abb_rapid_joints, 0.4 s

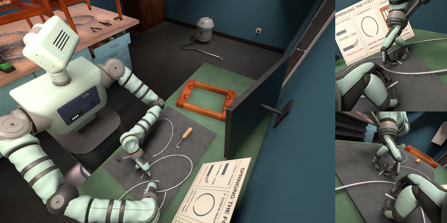R joints 74 26 -61 48 139 -98 -40, 527 -59 6, -29 -7 -96, -23 97 0, 9, tips 15 24 91, 14 55 92, 5 37 62. L joints 53 28 -66 111 40 -98 133, 462 -21 6, 8 -37 -93, -98 -20 0, 9, tips 14 -24 90, 15 -55 92, 5 -37 62. Torso joints 193. Base. Camera 720 -182 834, -37 54 -76, 82 58 1
T_ROB_R: MoveAbsJ [73.7,25.7,-60.9,48.3,138.7,-97.9,-39.8], vmax, fine, tool0;
T_ROB_R: g_MoveTo 9.0;
T_ROB_R: Set_thumb [14.7,24.2,90.7];
T_ROB_R: Set_index [14.5,54.8,91.8];
T_ROB_R: Set_middle [5.0,36.6,62.4];
T_ROB_L: MoveAbsJ [53.1,27.9,-65.6,111.0,39.7,-98.0,133.3], vmax, fine, tool0;
T_ROB_L: g_MoveTo 8.9;
T_ROB_L: Set_thumb [14.4,-24.3,90.3];
T_ROB_L: Set_index [14.7,-54.8,91.5];
T_ROB_L: Set_middle [5.3,-36.8,62.3];
Set_torso [193.3];
Set_base [0.0,0.0,0.0];

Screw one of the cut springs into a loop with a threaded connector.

T_ROB_R: MoveAbsJ [73.5,25.4,-61.0,47.8,138.1,-97.4,-40.1], vmax, fine, tool0;
T_ROB_R: g_MoveTo 5.5;
T_ROB_R: Set_thumb [14.6,28.0,90.4];
T_ROB_R: Set_index [15.5,49.8,91.5];
T_ROB_R: Set_middle [5.6,36.8,62.3];
T_ROB_L: MoveAbsJ [53.3,27.8,-65.6,110.4,39.6,-97.4,133.0], vmax, fine, tool0;
T_ROB_L: g_MoveTo 5.0;
T_ROB_L: Set_thumb [14.4,-28.2,90.1];
T_ROB_L: Set_index [14.7,-49.6,91.4];
T_ROB_L: Set_middle [4.4,-36.8,62.5];
Set_base [0.1,-0.2,0.0];
